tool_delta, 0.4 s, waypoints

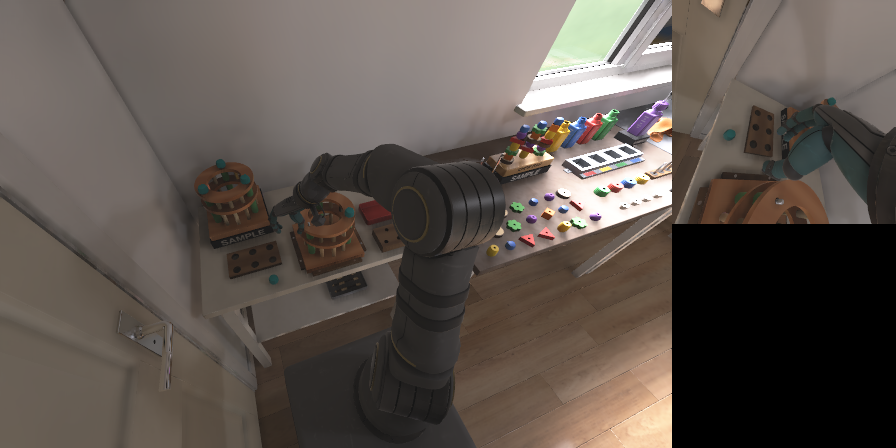R -120 546 442, 0 100 0, -99 0 16, 41, tips 13 13 104, 20 66 106, 5 66 105. Base. Camera 742, 0 76 64, 100 0 0

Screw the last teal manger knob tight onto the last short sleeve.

R548557556500500483499t499500500i500500500m500500500 B500500500
